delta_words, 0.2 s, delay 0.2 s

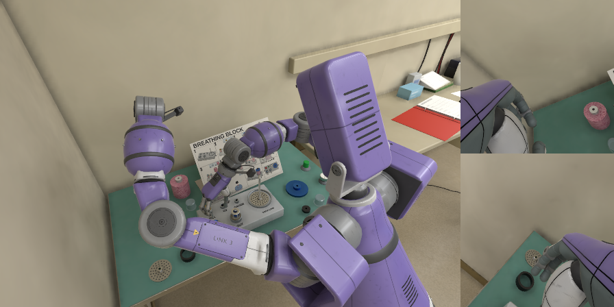R -90 693 589, 1 100 -1, -85 0 -53, 49, tips 15 15 125, 24 79 126, 7 79 125, -10 40 66. L -282 487 671, 0 100 0, 64 0 -76, 12, tips 17 -28 106, 17 -66 108, 6 -43 74, -10 -41 66. Base. Camera 910, -4 61 79, 100 7 0

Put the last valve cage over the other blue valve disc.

R right 13 up 94 away 47 cw 10t500500500i500500500m500500500r500500499 L right 0t500501500i500501500m500500500r500500499
